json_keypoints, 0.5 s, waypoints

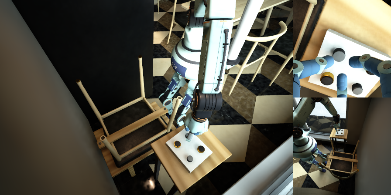R 304 396 75, 1 0 -100, 0 100 0, 27, tips 0 -23 144, 18 10 143, -18 10 143. Base. Camera 619 564 740, -29 -53 -79, -86 51 -2
{"arm": {"points": [302.9, 395.5, 195.0, 303.5, 372.2, 74.9, 303.6, 419.6, 75.1], "thumb": [0.0, -23.4, 143.9], "index": [18.1, 10.3, 143.1], "middle": [-18.2, 10.3, 143.1]}, "base": [0.0, 0.0, 0.000]}

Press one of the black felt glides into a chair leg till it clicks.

{"arm": {"points": [304.4, 390.0, 183.1, 305.1, 358.4, 63.0, 305.2, 422.5, 63.2], "thumb": [0.0, -29.6, 146.2], "index": [26.3, 15.0, 146.2], "middle": [-26.3, 15.0, 146.2]}, "base": [-0.1, 0.1, 0.000]}
